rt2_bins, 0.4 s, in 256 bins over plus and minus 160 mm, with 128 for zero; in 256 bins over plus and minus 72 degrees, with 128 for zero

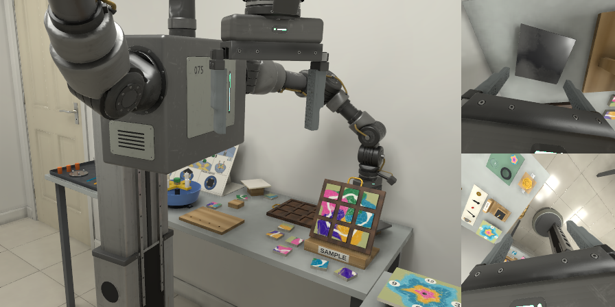R 402 -331 1337, 0 0 -100, -72 -70 0, 110. L 406 639 878, 0 1 -100, -47 -89 -1, 110. Base. Camera 580 -770 1415, -45 86 -24, 89 46 2

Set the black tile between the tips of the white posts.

0 128 128 128 128 128 128 0 131 125 111 128 128 127 0 128 128 128
